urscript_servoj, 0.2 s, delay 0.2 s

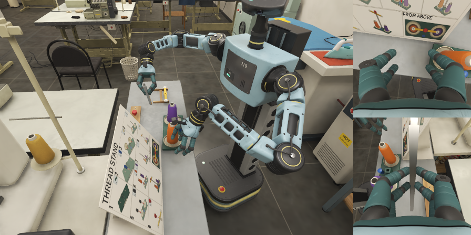R joints 64 71 -60 109 112 -57 51, 505 -183 203, 29 69 -66, 92 -38 0, 5, tips 19 -9 130, 19 12 131, -19 11 131, -19 -10 130. L joints 52 46 -54 124 51 -92 140, 482 140 131, 44 -11 -89, -22 -97 1, 61, tips 19 39 131, 19 -39 131, -19 -39 131, -19 39 131. Torso joints 622. Base. Camera 725 631 754, -32 -68 -66, -91 42 1
servoj([1.1150, 1.2431, -1.0486, 1.9074, 1.9602, -0.9915, 0.8909]) # right
rq_move(244) # right
set_thumb([0.019, -0.009, 0.130]) # right
set_index([0.019, 0.012, 0.131]) # right
set_middle([-0.019, 0.011, 0.131]) # right
set_ring([-0.019, -0.010, 0.130]) # right
servoj([0.9095, 0.8113, -0.9343, 2.1680, 0.8926, -1.6073, 2.4368]) # left
rq_move(115) # left
set_thumb([0.019, 0.039, 0.131]) # left
set_index([0.019, -0.039, 0.131]) # left
set_middle([-0.019, -0.039, 0.131]) # left
set_ring([-0.019, 0.039, 0.131]) # left
set_torso([0.622])
set_base([0.000, 0.000, 0.0000])

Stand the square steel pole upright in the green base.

servoj([0.9049, 1.2979, -0.9828, 2.2363, 2.0915, -0.4286, 0.8472]) # right
rq_move(255) # right
set_thumb([0.019, 0.018, 0.113]) # right
set_index([0.019, -0.026, 0.102]) # right
set_middle([-0.019, -0.029, 0.101]) # right
set_ring([-0.019, 0.027, 0.102]) # right
servoj([0.9097, 0.8115, -0.9338, 2.1689, 0.8928, -1.6077, 2.4372]) # left
rq_move(114) # left
set_index([0.019, -0.040, 0.131]) # left
set_middle([-0.019, -0.040, 0.131]) # left
set_ring([-0.019, 0.038, 0.131]) # left
